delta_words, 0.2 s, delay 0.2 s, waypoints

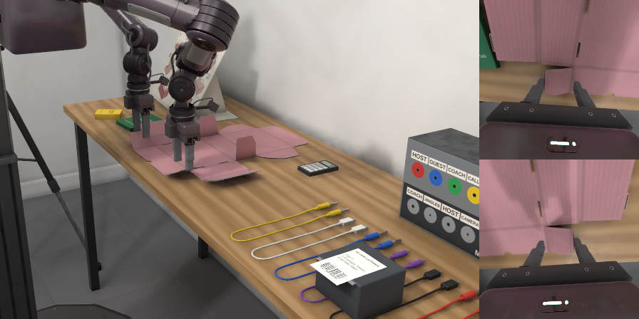R -143 599 1495, -1 100 2, 52 2 -85, 59. L -292 599 1742, 2 100 -2, 52 -2 -85, 59. Base. Camera 1446, 0 37 93, 100 -1 0

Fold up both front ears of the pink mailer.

R left 23 up 30 away 36 tipaway 1 tipleft 1 close 29 L right 22 up 31 near 37 tipnear 2 tipright 1 close 29 B500501500
